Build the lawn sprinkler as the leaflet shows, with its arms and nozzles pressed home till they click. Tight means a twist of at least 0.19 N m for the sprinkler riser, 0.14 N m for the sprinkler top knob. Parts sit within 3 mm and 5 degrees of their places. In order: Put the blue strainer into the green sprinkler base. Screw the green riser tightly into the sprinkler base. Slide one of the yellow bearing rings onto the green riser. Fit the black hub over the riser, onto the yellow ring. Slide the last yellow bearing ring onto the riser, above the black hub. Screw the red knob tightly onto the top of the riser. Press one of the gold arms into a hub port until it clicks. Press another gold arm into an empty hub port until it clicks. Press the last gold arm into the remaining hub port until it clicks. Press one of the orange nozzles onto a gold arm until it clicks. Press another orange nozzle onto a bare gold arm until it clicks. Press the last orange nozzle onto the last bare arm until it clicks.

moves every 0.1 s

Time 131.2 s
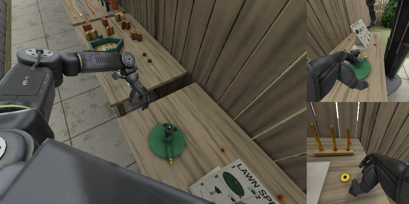C556 R628683156499584554600500500024t514514590i513565591m505537562r492534556l482533550e597584164 L482637333479586453408500540053t513494605i520428605m505428605r492466555l482467550e423568320

hold
hold
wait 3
R498500500
R497500500
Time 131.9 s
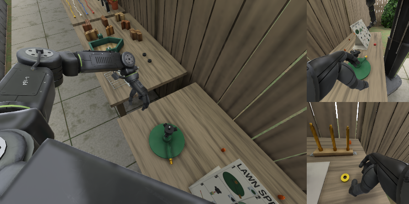C556 R628684156500584554600500500024t514514590i513565591m505537562r492534556l482533550e597584164 L482637333479586453408500540053t513494605i520428605m505428605r492466555l482467550e423568320

hold
hold
hold
R498506508
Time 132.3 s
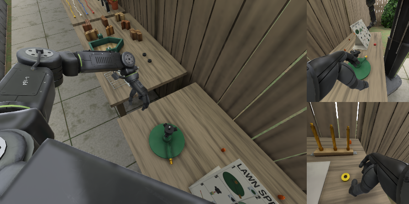C556 R627684156500584554600500500024t514514590i513565591m505537562r492534556l482533550e597584164 L482637333479586453408500540053t513494605i520428605m505428605r492466555l482467550e423568320

R496513515
R496520520
R497523520
R498521516
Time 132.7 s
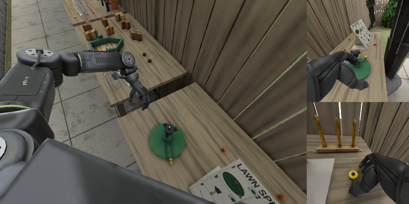C556 R626691163500584555600500499024t514514590i513565591m505537562r492534556l482533550e596588165 L482637333479586453408500540053t513494605i520428605m505428605r492466555l482467550e423568320

R499516512t500502500i500498500
R499509507500499499500t500504500i500495500
hold
R499501500500499500500t500503500i500495500
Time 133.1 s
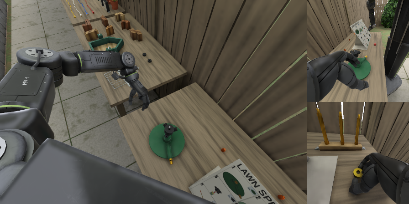C556 R626694165500584554600500500019t514517590i514560591m505537562r492534556l482533550e594592167 L482637333479586453408500540053t513494605i520428605m505428605r492466555l482467550e423568320

Ri500496501
Rt500502501i501496501
Rt500503500i500496500
Rt500504500i500495500
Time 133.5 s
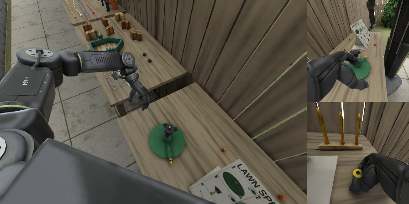C556 R626694165499584554600500501014t514519590i514556591m505537562r492534556l482533550e594592167 L482637333479586453408500540053t513494605i520428605m505428605r492466555l482467550e423568320

Rt500504500i500495500
R500499499t500501500i500499500
R499492499500499500500t499502499i500498499r500500499l500500499
R497485497499498500500t500504499i501496498m500500497r500500497l501500498
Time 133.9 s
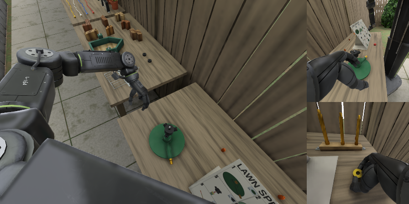C556 R626693165499584554600500501012t514521590i515554592m505536562r492534555l482533550e594591167 L482637333479586453408500540053t513494605i520428605m505428605r492466555l482467550e423568320

R488480490494492501500t500502499i501497498e518476498
R476479482490485504500t500502499l501500498
R459478476487479509500t500502499i500496498m500500497r500500498l500500498
R446477475487476514500t500503499r500500498l500500498
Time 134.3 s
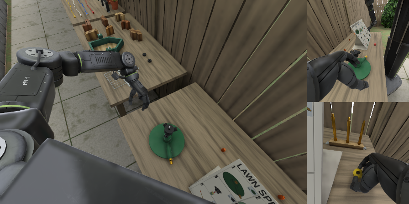C556 R616686159485589542598508518011t514522590i515555591m505537558r492534552l483533547e600582166 L482637333479586453408500540053t513494605i520428605m505428605r492466555l482467550e423568320

R436474481492479518500m500500497r499500498l500500498
R431473490498483522500i501495498m500500497r499500498l500500498e517481508
R430472501504489525500r500500498e514487509
R431471511509493527500
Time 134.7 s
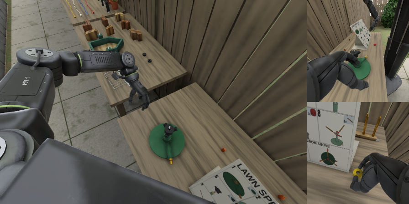C556 R592676156456583534588532536011t515522590i515555591m505537555r492534550l482533545e606574168 L482637333479586453408500540053t513494605i520428605m505428605r492466555l482467550e423568320

R433471519514495527500m500501498r500501498l500501498
R435472526517496526500
R437474533520495525500
R440475539523494524500
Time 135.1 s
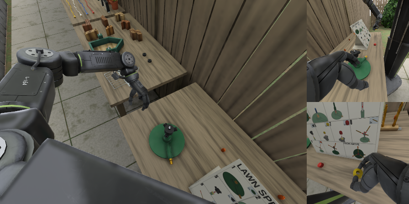C556 R569666166432558545573548548012t515522590i515555591m505538553r492534548l482534544e607573168 L482637333479586453408500540053t513494605i520428605m505428605r492466555l482467550e423568320

R444476546525491521500r500501499l500501499
R449477552526488518500
R455478559526484514500
R461480565525481510500
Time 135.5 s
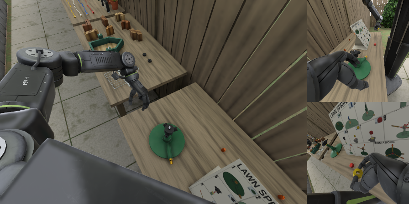C556 R551657184416529547555543572011t515522590i515555591m505538553r492535547l482535543e607577170 L482637333479586453408500540053t513494605i520428605m505428605r492466555l482467550e423568320

R468483571522478505500
R474486575519475500500
R478489577514473495500
R480491579510471491500
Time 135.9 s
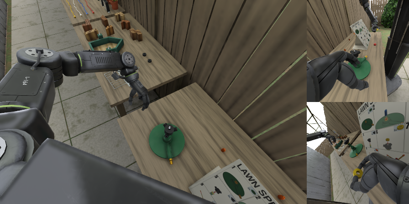C556 R541653209406521525530527592011t515522590i515555591m505538553r492535547l482535543e612577177 L482637333479586453408500540053t513494605i520428605m505428605r492466555l482467550e423568320

R479495579505472488500
R476497578501474486500
R470502575497480483500
R465504571495488482500
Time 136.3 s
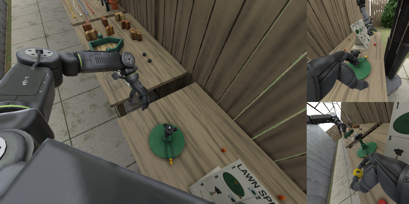C556 R532653234407537497507523597011t515522590i515555591m505538553r492535547l482535543e616579185 L482637333479586453408500540053t513494605i520428605m505428605r492466555l482467550e423568319

R465506563496499481500e457549475
R471507554498508481500e430555454
R480510551499517479500e405556447
R488510557499527476500e375556453
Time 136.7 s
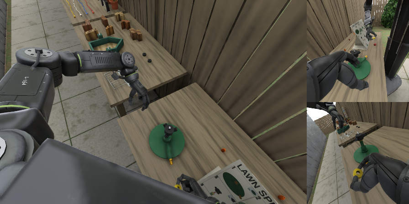C556 R521656254417556503519523595011t515522590i515555591m505538553r492535547l482535543e597597175 L482637333479586453408500540053t513494605i520428605m505428605r492466555l482467550e422568320

R495508565498535474500
R502501571497538475500e352543500
R505490572496534481500e389537530
R497475568498519491500e458537555
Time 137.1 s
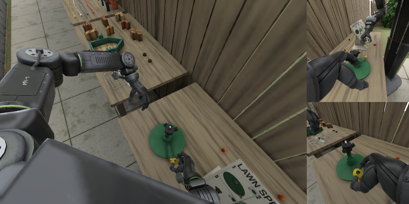C556 R522656280441575530559515579011t515522590i515555591m505538553r492535547l482535543e553614172 L482637333480586453408500540053t513494605i520428605m505428605r492466555l482467550e424568320

R488463563500501499500e516537572
R479461556504479501500e550532583
R478466551506468498500e553522587
R490478549506477490500e531513576
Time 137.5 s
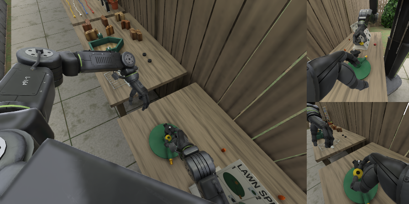C556 R514644299437575520541510591011t515522590i515555591m505538553r492535547l482535543e561625198 L482637333479586453408500540053t513494605i520428605m505428605r492466555l482467550e423568319

R505490546505492484500
R511503533503502485500
R508510518502504490500
R505510507
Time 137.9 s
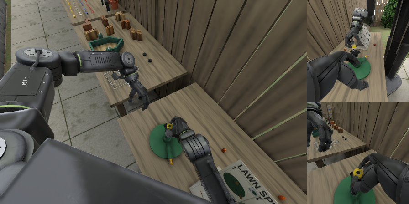C556 R518645310450584522541501591011t515522590i515555591m505538553r492535547l482535543e563627212 L482637333480586453408500540053t513494605i520428605m505428605r492466555l482467550e423568319

R504507502501502498500t500501499i500496499r500501500
R503504500t500499499i500498499m500500501r500500501l500500501
Rm500500502r500500502l501499502
Rm500499503
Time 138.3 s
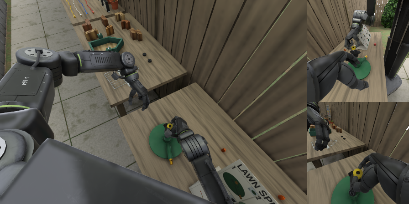C556 R518646311451584523542500591013t515521590i515555591m505538554r492535549l482534544e562627212 L482637333479586453408500540053t513494605i520428605m505428605r492466555l482467550e423568319

Rt500502500i500497500r500499502l501499502
hold
hold
hold
hold
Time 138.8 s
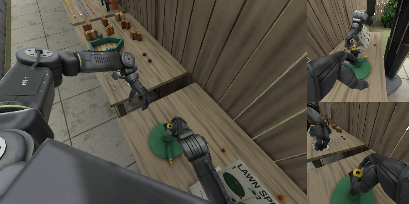C556 R518646311451584523543500591012t515522591i514555592m505537556r492535550l482534545e562627212 L482637333480586453408500540053t513494605i520428605m505428605r492466555l482467550e423568319

hold
hold
R502499499
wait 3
R501500498
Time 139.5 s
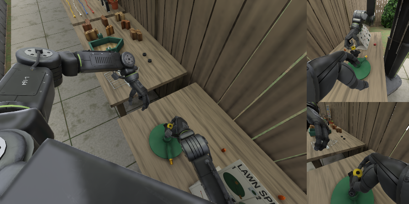C556 R519646311451584523543500591012t515522591i514555592m505537556r492535550l482534545e562627212 L482637333480586453408500540053t513494605i520428605m505428605r492466555l482467550e423568319

R502502498502500499500
R502505499503500497500
R502508499
R501510499
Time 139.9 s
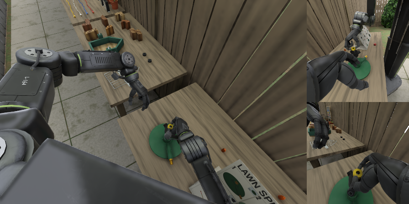C556 R519648311453585525542497590012t515522591i514555592m505537556r492535550l482534545e562627211 L482637333480586453408500540053t513494605i520428605m505428605r492466555l482467550e423568319

R501513499501500500500
R500515499
R500511498
R501506498
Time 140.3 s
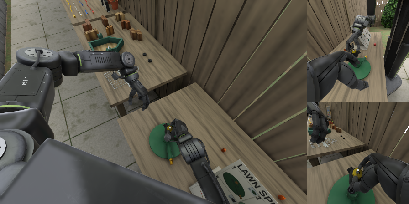C556 R519653311453584526542496591012t515522591i514555592m505537556r492535550l482534545e562627210 L482637333480586453408500540053t513494605i520428605m505428605r492466555l482467550e423568319

hold
Ri501496498m500500501r500500501
hold
hold
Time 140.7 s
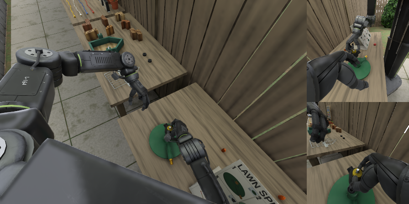C556 R519653311453584526542496590011t515522591i515555592m505537557r492535551l482534546e562627210 L482637333480586453408500540053t513494605i520428605m505428605r492466555l482467550e423568319

R501500499500501500500t499500500i500499500r500500499
R501499499t500499500i500501500m500500499
R504494497t500498500i500502500
R507487495t499498500i499502500
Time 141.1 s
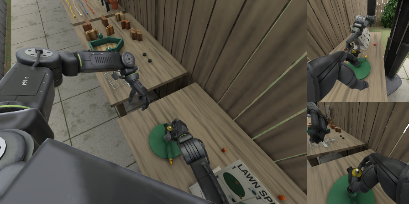C556 R520652310453585526543496590014t515520591i515556592m505537556r492534550l482534546e562627210 L482637333480586453408500540053t513494605i520428605m505428605r492466555l482467550e423568319

R511480493t499497500i499503500
R512478492500499500500t499495500i499507500m500500502r500500502l500500501
R510483494t499494500i499508500m500500504r500499502l500500502
R505491496i499506499m500500505r500499503l500500503
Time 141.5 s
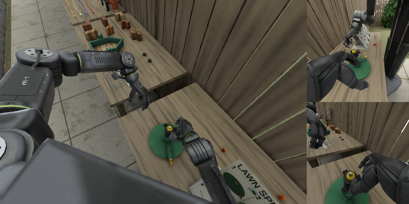C556 R523646309453585525543496590023t514515591i513564592m505536559r492534552l482533547e565626209 L482637333480586453408500540053t513494605i520428605m505428605r492466555l482467550e423568319

Rm500500504
Rt499500500r500500502
Rl500500501
Rm500500501r500500501
Rt500499503i500502505m500500504
Rt501493510i501510512m499504520
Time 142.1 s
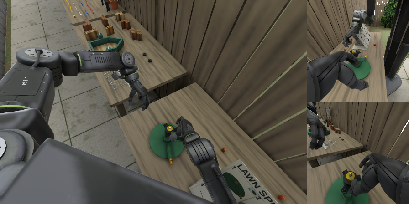C556 R523645308453585525542497590025t513514591i513566593m505536563r492534554l482533549e565626209 L482637333480586453408500540053t513494605i520428605m505428605r492466555l482467550e423568319

Rt501484513i502519513m499521536r500500501l500500501
Rt500480509i504520507m500541537
Rt500483503i505509502m501544524l500499501
Rt499490499i505504499m501535507
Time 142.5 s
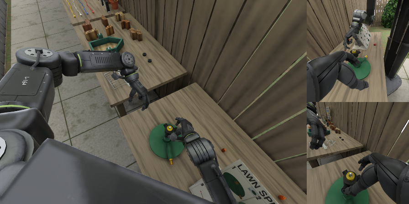C556 R523645308453585525542497590073t514494604i517588605m505571605r492534555l482533550e565626209 L482637333480586453408500540053t513494605i520428605m505428605r492466555l482467550e423568319

Rm501518500
hold
Rm500503500
hold
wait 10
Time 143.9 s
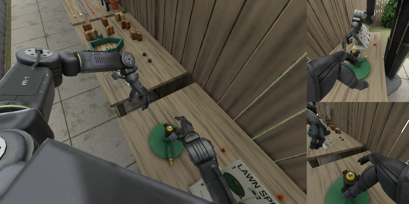C556 R523645308453585525542497590081t513489603i520589604m505590605r492533555l482532550e565626209 L482637333480586453408500540053t513494605i520428605m505428605r492466555l482467550e423568319

R506498485505498494500t500510502i500493501m500496500
R511499469509495488500t500515502i500487501m500490500e519491467
R514506448513486482500t500517501i500486501m500488500e536481450
R513515435513478479500t499512500i500488500m500488500e549470444
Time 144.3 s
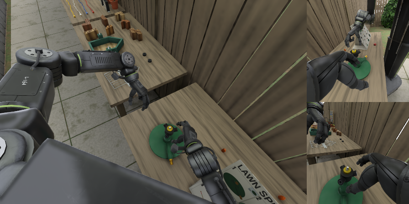C556 R527646300462587530536484592064t513502605i520577605m505581605r492533555l482532550e571623199 L482637333480586453408500540053t513494605i520428605m505428605r492466555l482467550e423568319

R511524427509472476500t499504500i500495500m500488500e553463449
R509530426504470475500t500504500i500496500m500493500
R508534427499471472500t500503500i500496500m500495500
R507536428495472471500t500504500i500499500m500500499
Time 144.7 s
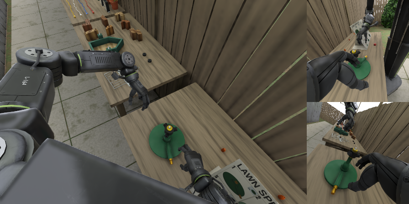C556 R530655276479594527496472596049t513509605i520570605m505571605r492533555l482532550e587611183 L482637333479586453408500540053t513494605i520428605m505428605r492466555l482467550e423568320

R506535428492472471500t500508500i500497500m500497500r499501499l500501498
R506534428491472474500t500501500i500499500m500499500r499500500l501500500
R508532427488468481500t500504500i500496500m500496500l500500499
R510530426486465489500t500497500i500499500m500499500r500500501l500500501
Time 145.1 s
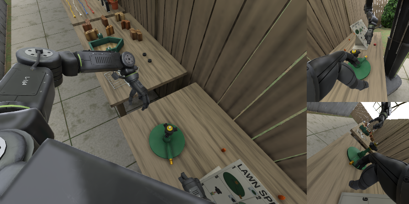C556 R533667250503599515457488589042t513513605i520568605m505568605r491534555l482533550e597601178 L482637333480586453408500540053t513494605i520428605m505428605r492466555l482467550e423568320

R513528428485462497500
R514526433487463501500i500501500
R513521446491470503500
R509515461496479503500
